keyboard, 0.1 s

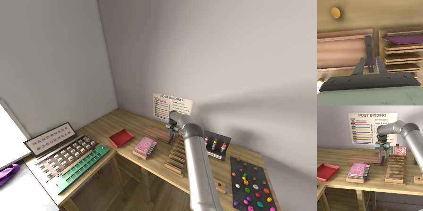R 123 685 729, 0 100 0, 88 -1 -47, 34. Base. Camera 735, 0 46 89, 100 0 0

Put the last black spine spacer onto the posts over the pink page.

> f2 w1
